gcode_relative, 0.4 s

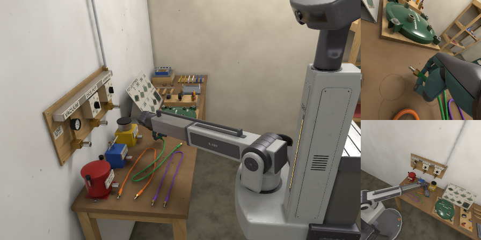R 587 -505 33, 6 -4 -100, -61 -79 -1, 0, tips 19 36 104, 19 59 104, 7 32 69, -8 29 64, -17 31 56. Base. Camera 203 859 925, 16 -86 -48, -99 -15 -6

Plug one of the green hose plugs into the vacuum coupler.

G91 G1 X32.3 Y-7.4 Z-9.4 A-0.4 B0.5 C24.3 S0.0
